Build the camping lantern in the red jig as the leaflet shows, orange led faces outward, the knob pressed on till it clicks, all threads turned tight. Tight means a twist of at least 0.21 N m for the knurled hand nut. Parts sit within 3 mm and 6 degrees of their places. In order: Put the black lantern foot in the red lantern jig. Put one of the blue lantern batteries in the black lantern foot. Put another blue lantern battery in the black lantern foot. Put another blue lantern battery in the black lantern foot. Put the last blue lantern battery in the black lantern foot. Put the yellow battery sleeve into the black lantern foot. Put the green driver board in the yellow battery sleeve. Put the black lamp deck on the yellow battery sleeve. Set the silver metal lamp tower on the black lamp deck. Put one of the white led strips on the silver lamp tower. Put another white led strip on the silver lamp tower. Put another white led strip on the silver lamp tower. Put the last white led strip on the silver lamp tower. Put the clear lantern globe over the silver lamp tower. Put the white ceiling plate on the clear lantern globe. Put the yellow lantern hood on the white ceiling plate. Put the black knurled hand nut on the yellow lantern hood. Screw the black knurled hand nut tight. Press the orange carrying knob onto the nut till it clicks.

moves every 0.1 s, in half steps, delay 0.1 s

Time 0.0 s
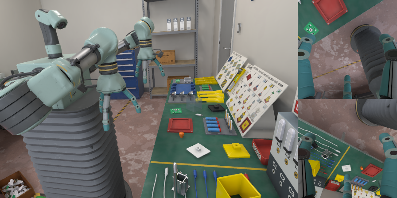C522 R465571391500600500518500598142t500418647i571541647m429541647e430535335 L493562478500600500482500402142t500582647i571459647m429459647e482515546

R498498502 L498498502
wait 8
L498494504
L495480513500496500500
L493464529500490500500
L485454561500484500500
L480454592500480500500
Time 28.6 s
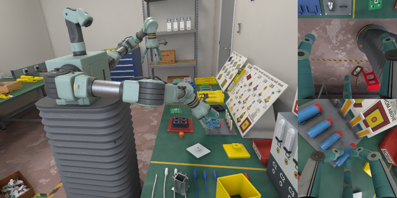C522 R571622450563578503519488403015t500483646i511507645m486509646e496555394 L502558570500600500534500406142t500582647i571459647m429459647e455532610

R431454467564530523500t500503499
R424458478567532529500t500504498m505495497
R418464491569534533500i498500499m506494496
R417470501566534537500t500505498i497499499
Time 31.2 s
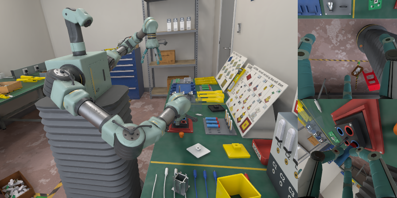C522 R527617468504564577411538473016t500482647i512506645m487509646e476586372 L502558569500600500534500406142t500582647i571459647m429459647e455532610

hold
R498504500
R498502498
R498502498
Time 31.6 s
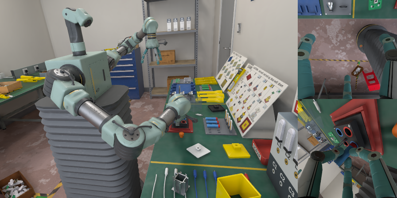C522 R527618468504564577411538473016t500482647i512506645m487509646e476587372 L502558569500600500534500406142t500582647i571459647m429459647e455532610

hold
hold
R496498500
hold
hold
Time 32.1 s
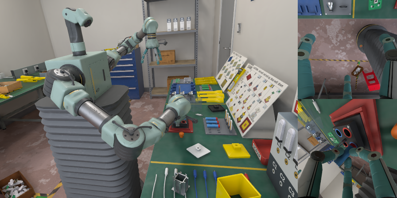C522 R527619468504564577411538473016t500482647i512506645m487509646e476587372 L502558569500600500534500406142t500582647i571459647m429459647e455532610

hold
R498498498
R498502498
R498506498500500502500
R498508500
R498510500500500504500
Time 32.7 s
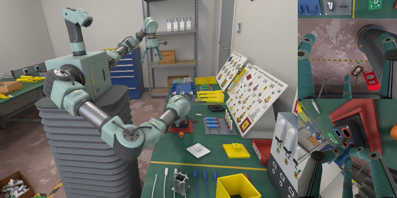C522 R527619468504564577411538473016t500482647i512506645m487509646e476587372 L502558569500600500534500406142t500582647i571459647m429459647e455532610

R498510500
R498508500500500504500
hold
R498500498
